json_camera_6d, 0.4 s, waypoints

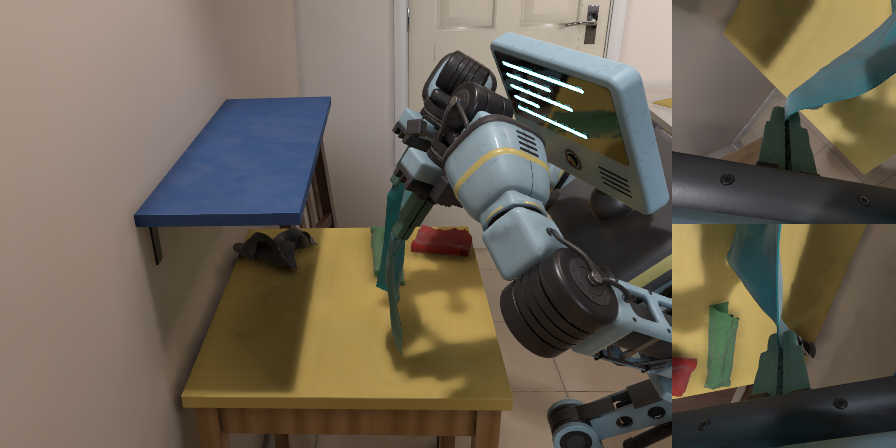R 115 -81 1181, -47 78 40, -79 -18 -58, 2. L 102 9 998, -47 79 41, 83 23 51, 2. Base. Camera 715, -5 -90 -44
{"right": {"position": [0.115, -0.081, 1.181], "rotation": [0.387, 0.595, -0.704, -0.793, -0.175, -0.584], "gripper": 0.002}, "left": {"position": [0.102, 0.009, 0.998], "rotation": [-0.309, -0.576, 0.757, 0.829, 0.227, 0.512], "gripper": 0.002}, "base": [0.000, 0.000, 0.000]}

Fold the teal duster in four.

{"right": {"position": [0.115, -0.081, 1.181], "rotation": [0.387, 0.595, -0.705, -0.793, -0.175, -0.583], "gripper": 0.003}, "left": {"position": [0.102, 0.009, 0.998], "rotation": [-0.309, -0.576, 0.757, 0.829, 0.228, 0.511], "gripper": 0.003}, "base": [0.000, 0.000, 0.000]}
